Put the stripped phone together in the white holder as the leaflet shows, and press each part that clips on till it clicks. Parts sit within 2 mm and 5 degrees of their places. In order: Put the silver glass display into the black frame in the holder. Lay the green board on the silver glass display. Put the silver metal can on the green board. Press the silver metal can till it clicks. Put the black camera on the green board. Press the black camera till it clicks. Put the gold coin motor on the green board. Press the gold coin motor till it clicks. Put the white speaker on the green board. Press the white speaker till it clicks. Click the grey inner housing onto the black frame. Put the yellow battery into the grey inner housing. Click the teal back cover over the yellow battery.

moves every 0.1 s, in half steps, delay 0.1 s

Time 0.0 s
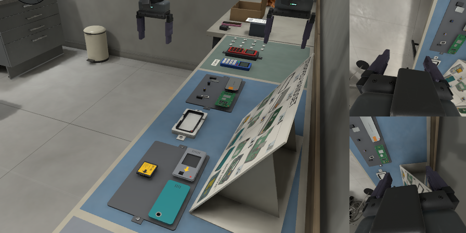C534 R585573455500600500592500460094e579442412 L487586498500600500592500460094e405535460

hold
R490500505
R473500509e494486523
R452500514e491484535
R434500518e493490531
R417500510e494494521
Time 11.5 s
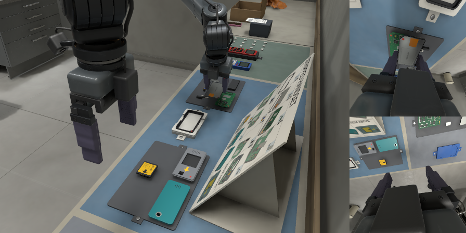C534 R478573341500600500462500408094e446439316 L542620472513594532407500537051e497535526

L442508419500502500500
L443510417
L446514421500502500500
L449516428
L462520446
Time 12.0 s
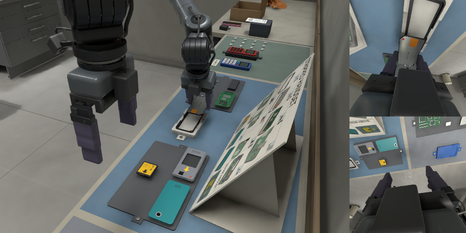C534 R478573341500600500462500408094e446439316 L524622448513594532408500539051e497536510

L476522466
L488514485
hold
hold
hold
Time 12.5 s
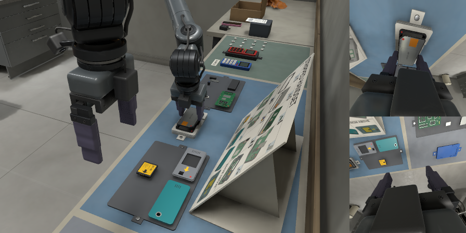C534 R478573341500600500462500408094e446439316 L518626439514594532408500539051e497535501

L500508500500502500500
L498516499
L498518499
L500514500
L502510501
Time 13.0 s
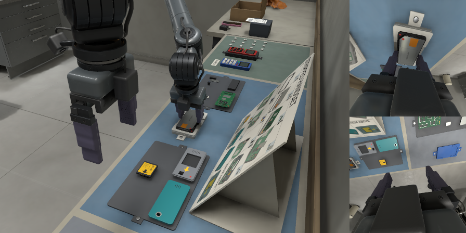C534 R478573341500600500462500408094e446439316 L518629439514594532408500540051e497535500

L500508500
hold
hold
L500502500500500500508
hold
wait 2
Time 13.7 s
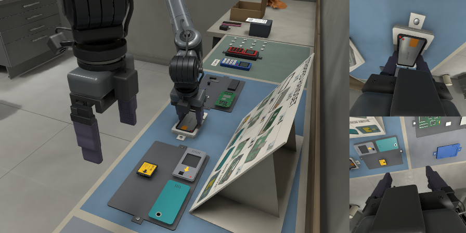C534 R478573341500600500462500408094e446439316 L518630439514594532408500540051e498535499

hold
hold
hold
hold
L502482505500500500507
L510462512
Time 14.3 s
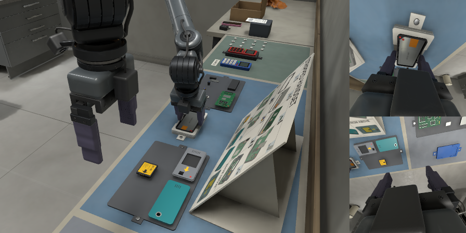C534 R478573341500600500462500408094e446440316 L518630440514594532408500540066e498535499

L533458533
L554462556
L568470571
L571482575
L573492575
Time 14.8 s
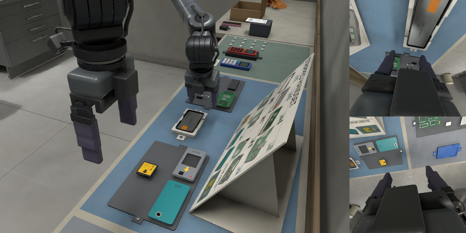C534 R478573341500600500462500408094e446439316 L530620453514594531408500540066e498536512

L573498575
L571508575
L565514566
L550520550
L531524532
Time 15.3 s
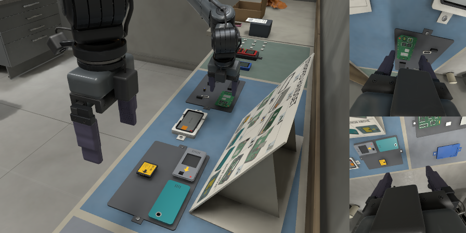C534 R478573341500600500462500408094e446439316 L549622472514594532408500540066e502534524

L512518515
hold
hold
hold
L500510500
L500522500
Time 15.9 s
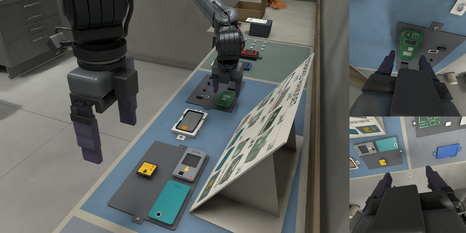C534 R478573341500600500462500408094e446439316 L552625475514594531408500540066e505533525

L501522498
L500518500
L502512501
L500508500
hold
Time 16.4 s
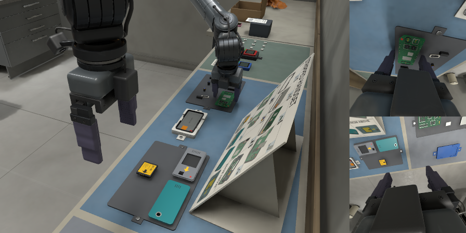C534 R478573341500600500462500408094e446439316 L552630475514594532408500540066e507532523

L498502499
L500500500500500500483
hold
hold
hold
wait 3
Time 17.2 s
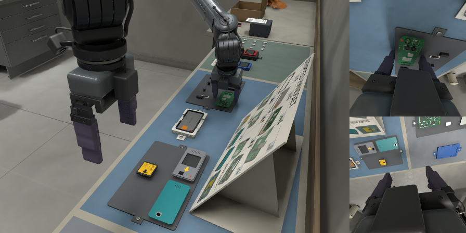C534 R478573341500600500462500408094e446439316 L552630475514594532408500540066e507532523

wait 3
L500500500500500500497
hold
hold
L495482496
L490462488
L469456468
